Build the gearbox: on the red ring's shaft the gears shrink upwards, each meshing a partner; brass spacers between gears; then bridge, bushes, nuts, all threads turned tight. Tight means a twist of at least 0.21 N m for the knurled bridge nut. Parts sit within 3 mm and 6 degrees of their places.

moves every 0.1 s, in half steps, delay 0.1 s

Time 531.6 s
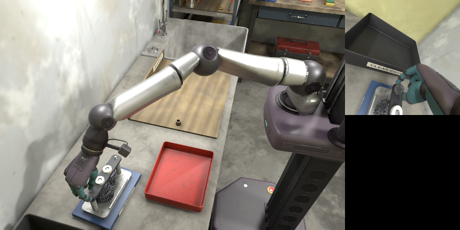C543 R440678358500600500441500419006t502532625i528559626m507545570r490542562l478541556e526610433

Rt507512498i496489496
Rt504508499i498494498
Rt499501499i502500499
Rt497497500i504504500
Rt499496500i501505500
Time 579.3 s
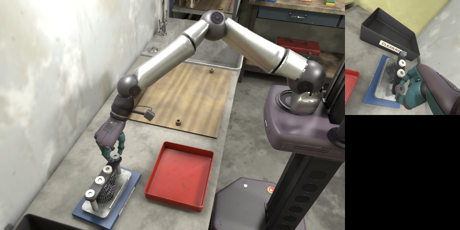C543 R454678392500600500441500419013t515526624i516564625m506544567r490540559l479540553e535599467

hold
Rm500500497l500501498
Rm500501498r499501499l500501499
hold
hold
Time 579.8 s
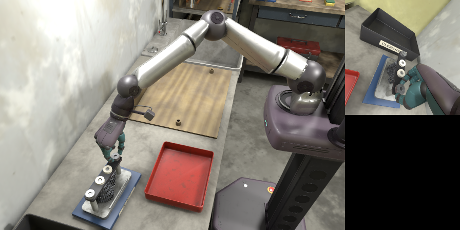C543 R454678392500600500441500419013t515526624i516564625m506545563r490543556l478542551e535599467

Rr500502499
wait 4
R502496502
hold
hold
R504496502t501510497i502490497m500500501r500500501
Rt500499500i500501500m500500502l500500501
Rt499495500i500505500m500500503r500499502l500499502
Rt495496500i504503500r500499502l500499502
Rt489500500i511500500m500500502r500499502l501499502
R502498502t485505500i514495500m500500502r500500502l501500502
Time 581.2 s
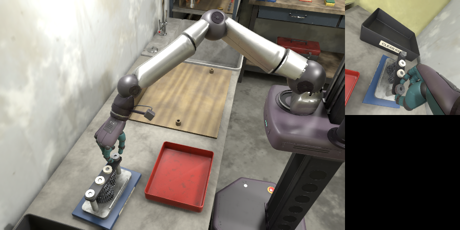C543 R454678392500600500441500419019t512522624i519568625m506545566r490542558l478541553e535598467

Rt487508500i512493500
R502498502t495509500i504492499r500500501
Rt504511500i497490498m500500501l500500501
Rt510512499i493487497r500500501
